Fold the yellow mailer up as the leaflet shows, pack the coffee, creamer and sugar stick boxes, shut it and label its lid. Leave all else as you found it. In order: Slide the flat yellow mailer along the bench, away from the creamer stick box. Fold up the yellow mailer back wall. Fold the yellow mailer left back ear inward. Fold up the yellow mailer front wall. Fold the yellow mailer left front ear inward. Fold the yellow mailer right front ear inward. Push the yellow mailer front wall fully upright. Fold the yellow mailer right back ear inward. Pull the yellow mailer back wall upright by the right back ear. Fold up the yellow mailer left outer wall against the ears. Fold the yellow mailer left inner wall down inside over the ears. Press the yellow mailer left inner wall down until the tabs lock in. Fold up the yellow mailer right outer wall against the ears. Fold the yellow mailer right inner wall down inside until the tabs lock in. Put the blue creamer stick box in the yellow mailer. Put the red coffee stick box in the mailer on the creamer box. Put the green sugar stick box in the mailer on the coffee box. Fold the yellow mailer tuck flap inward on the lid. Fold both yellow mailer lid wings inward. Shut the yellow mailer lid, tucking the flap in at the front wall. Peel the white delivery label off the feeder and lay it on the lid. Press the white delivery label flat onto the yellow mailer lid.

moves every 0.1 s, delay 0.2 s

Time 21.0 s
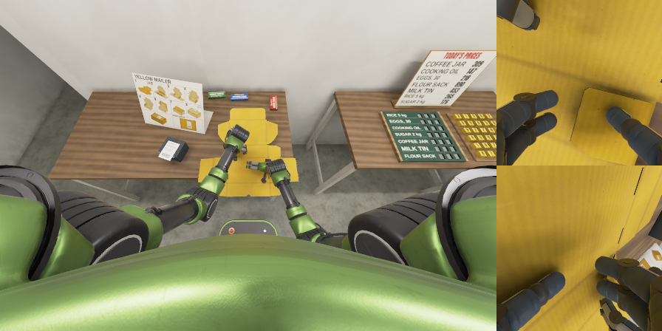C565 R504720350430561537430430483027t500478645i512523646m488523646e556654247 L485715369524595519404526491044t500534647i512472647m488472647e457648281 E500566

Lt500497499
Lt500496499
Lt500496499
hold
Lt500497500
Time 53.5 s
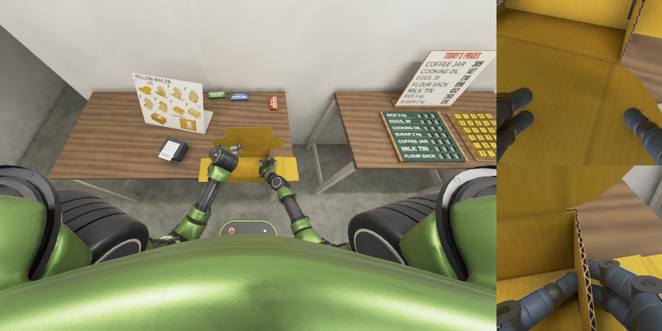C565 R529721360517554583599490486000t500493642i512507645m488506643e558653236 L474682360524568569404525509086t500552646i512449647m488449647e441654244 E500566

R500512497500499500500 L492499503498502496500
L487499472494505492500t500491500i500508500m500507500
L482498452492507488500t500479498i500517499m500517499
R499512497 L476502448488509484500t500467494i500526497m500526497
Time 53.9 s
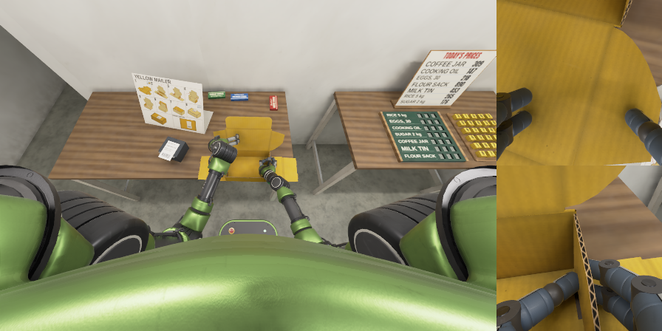C565 R529721360518553583598490485000t500493641i512507645m488507643e558653236 L471681370524564573404525509083t500550645i512450647m488449647e444654249 E500566

L472508455484511481500t500467491i500528495m500528495
L470513464482512479500t500472491i500526494m500527494
L472515471482512479500t500506504i500498502m500499502
L482510482488508485500t500508508i500497504m500498504
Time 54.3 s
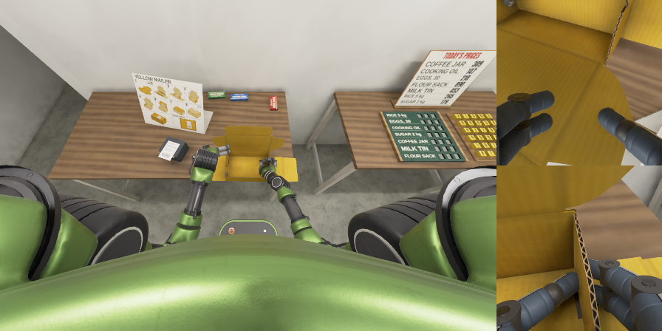C565 R529721360517553583598490486000t500493641i512507645m488507643e558653237 L464681354541568561411542514029t500520641i512474644m488473644e441653235 E500566

L492505491i500497504m500497504
Lt500494499i500506499m500507499
Lt500500501i500501501m500501501
Lt500494498i500503499m500504499
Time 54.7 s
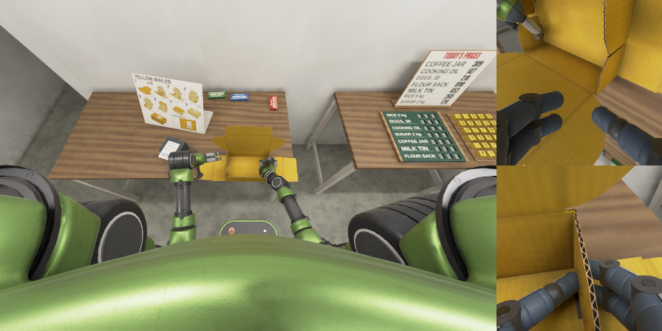C565 R529721360517553583598490486000t500493641i512507645m488507643e558653236 L457685345560566545422561515025t500521645i512478646m488478646e446653234 E500566

R500501501500500500500 Lt500487495i500510497m500510497
Lt500477489i500518493m500518493
Li500517493m500517493
Lt500490495i500511496m500511496
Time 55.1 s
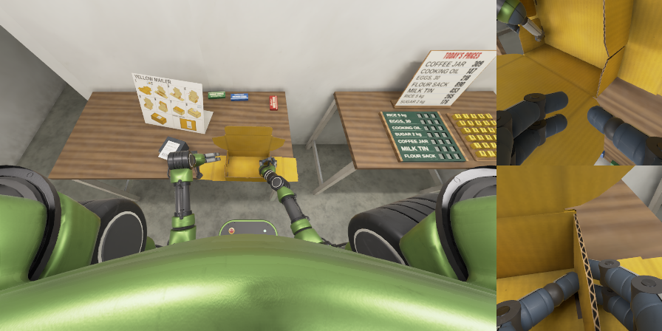C565 R529721360517554583598490486000t500493641i512507645m488507643e558653236 L457685345560566545422561515012t500513643i512483645m488484645e445653234 E500566

Lt500496498m500506498
R500503500 Lt500519508i500487505m500487505
R500504500 L499500499t500519508i500486505m500486505
R499510498499499500500 L498501498499501498500t500517507
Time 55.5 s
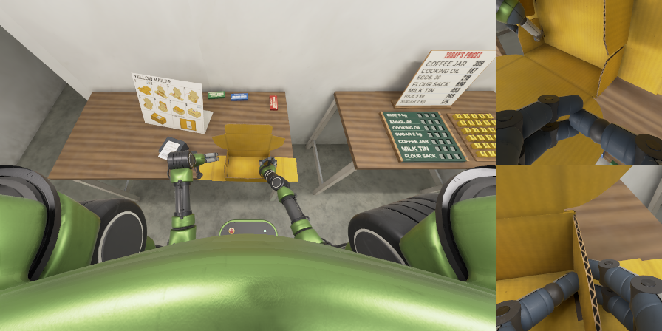C565 R529720359517553583598490486000t500493641i512507645m488507643e558653235 L457685345560566545422561515000t500501637i512495641m488495642e445653233 E500566

R498515496 L494503494496503496500i500494502
R499516496 L486509486491507490500
R499515497 L477514478485510484500
L471518473482512479500
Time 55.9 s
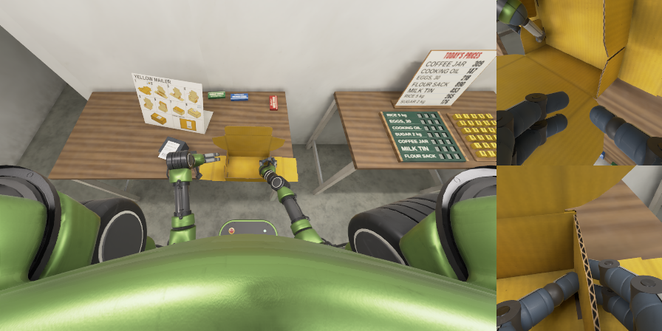C565 R529721360517553583599490486000t500493641i512507645m488507643e558653236 L457685344562565543424563515020t500519645i512482646m488482646e446653234 E500566

L471517473482513478500
L480511481487509484500
L490505491493505492500
hold
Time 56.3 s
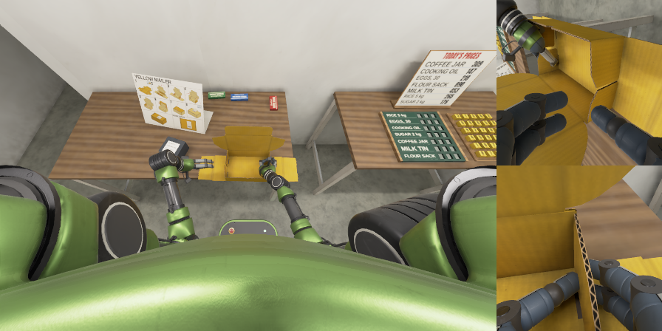C565 R529721360517554582599490486000t500494641i512507645m488507643e558653237 L448690336580556523441580510021t500520646i512481646m488481647e447654242 E500566

hold
hold
hold
hold
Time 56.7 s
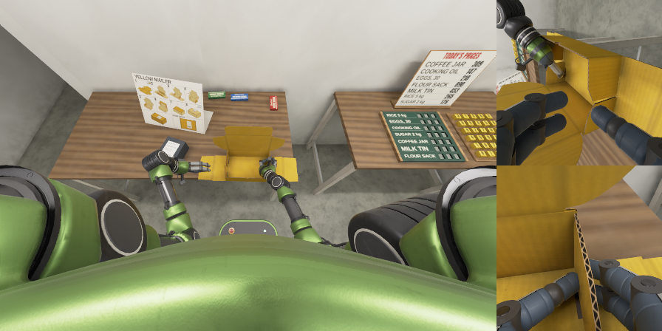C565 R529721360517554582599490486000t500494641i512507645m488507643e558653237 L446691333584551516447585508021t500520646i512481646m488481647e446654246 E500566

hold
L501501503
hold
L501501503
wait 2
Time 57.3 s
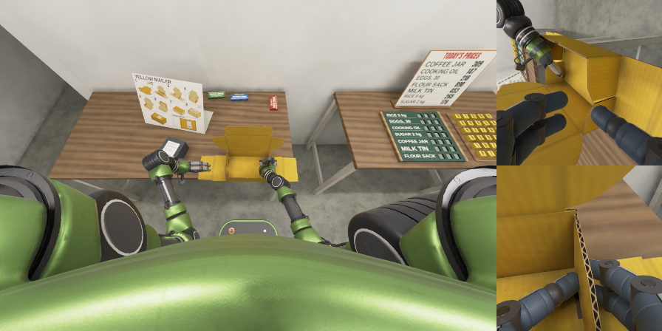C565 R529721360517554582598490486000t500494641i512507645m488507643e558653237 L446691333584551516447584508021t500520646i512481646m488481647e446654246 E500566

L506497522508496507500
L511494543516491513500
L516491558522488517500
L517490562523487518500
L515490563521489515500
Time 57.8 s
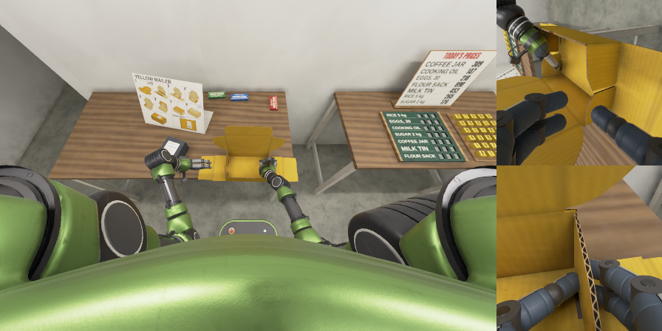C565 R529721360517554582598490486000t500494641i512507645m488507643e558653237 L447691339580555523441580512021t500520646i512481646m488481647e446654245 E500566

L513492563517491512500
L509496562511494508500
L506499560
L503501552
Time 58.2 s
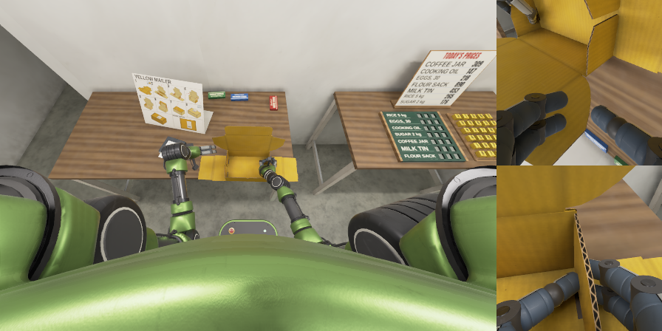C565 R529721360517554582598490486000t500494641i512507645m488507643e558653237 L452688360565560547426564520021t500520646i512481646m488481647e445654247 E500566

L501502541t500503500i500497500m500496500
L494505516499499501500
L487510491499499503500t500503500m500496500
L478515467498499505500
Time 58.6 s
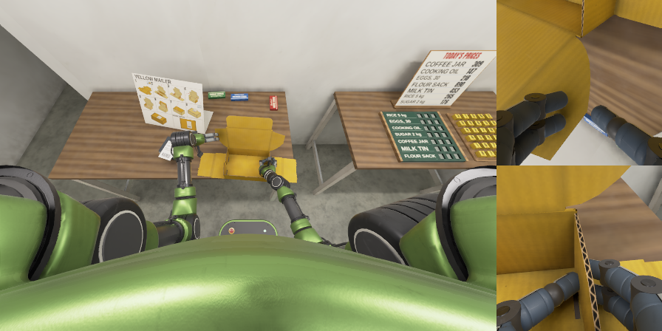C565 R529721360517554582598490486000t500494641i512507645m488507643e558653237 L453688378561560551423560522022t500520646i512481647m488480646e443654261 E500566

L473521458498499506500t500504500i500496500m500495500
L473533474497498508500t500504500i500496500m500495500
L478545499497498509500i500496500m500497500
L483552517497498509500t500502500m500499500
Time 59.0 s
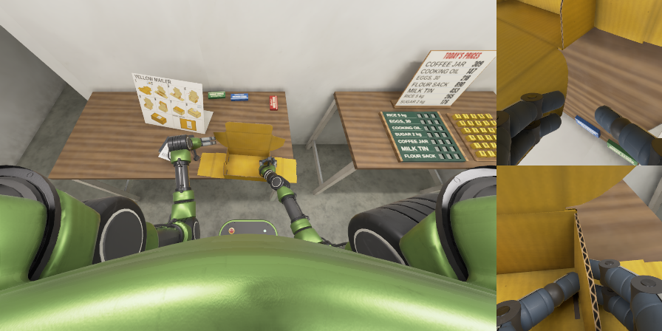C565 R529721360518554582598490486000t500494641i512507645m488507643e558653237 L446692371558564551420557520029t500524646i512478647m488476646e443654255 E500566

L488552521497499508500m500501500
L493548514
L497542507499499503500
L499532502
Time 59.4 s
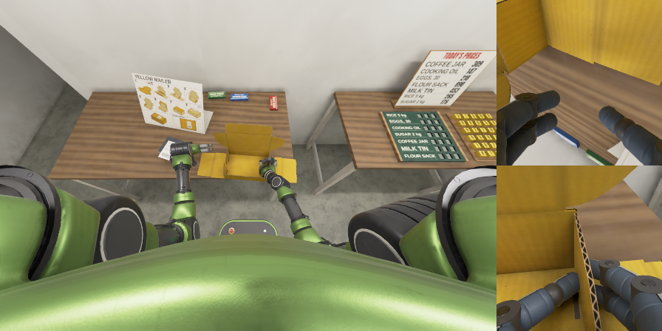C565 R529721360518554582598490486000t500494641i512507645m488507643e558653237 L439708372551570550415549517036t500527646i512474647m488473647e443654257 E500566

L500522499
L500512495
L500506490500499500500
L500503484499498500500
